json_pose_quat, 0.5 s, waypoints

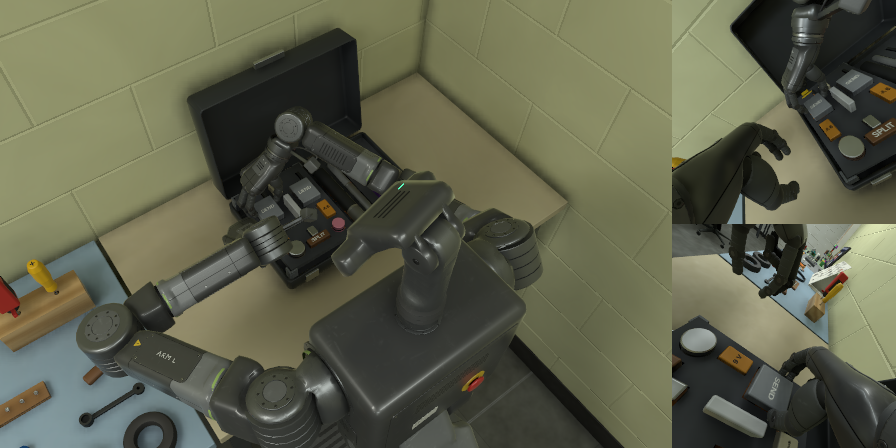R 547 -47 89, 0 0 -100, 2 100 0, 47, tips 15 15 124, 23 76 125, 6 77 125, -10 43 55, -22 42 51. L 405 58 152, 0 0 -100, -100 -1 0, 38, tips 15 -20 124, 24 -73 125, 7 -73 125, -10 -40 65, -21 -39 60. Base. Camera -258 328 1268, 46 -33 -82, -59 -81 0
{"right": {"position": [0.547, -0.047, 0.089], "rotation": [0.001, -0.010, -1.000, -0.002], "gripper": 0.047, "thumb": [0.015, 0.015, 0.124], "index": [0.023, 0.076, 0.125], "middle": [0.006, 0.077, 0.125], "ring": [-0.010, 0.043, 0.055], "little": [-0.022, 0.042, 0.051]}, "left": {"position": [0.405, 0.058, 0.152], "rotation": [0.001, -0.710, 0.705, -0.001], "gripper": 0.038, "thumb": [0.015, -0.020, 0.124], "index": [0.024, -0.073, 0.125], "middle": [0.007, -0.073, 0.125], "ring": [-0.010, -0.040, 0.065], "little": [-0.021, -0.039, 0.060]}, "base": [0.000, 0.000, 0.000]}

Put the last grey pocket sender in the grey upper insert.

{"right": {"position": [0.547, -0.045, 0.087], "gripper": 0.032, "thumb": [0.016, 0.036, 0.120], "index": [0.022, 0.066, 0.123], "middle": [0.006, 0.067, 0.122], "ring": [-0.010, 0.042, 0.056], "little": [-0.021, 0.041, 0.051]}, "left": {"position": [0.405, 0.057, 0.151], "thumb": [0.015, -0.021, 0.124], "middle": [0.007, -0.072, 0.125], "ring": [-0.010, -0.040, 0.066], "little": [-0.021, -0.039, 0.059]}}
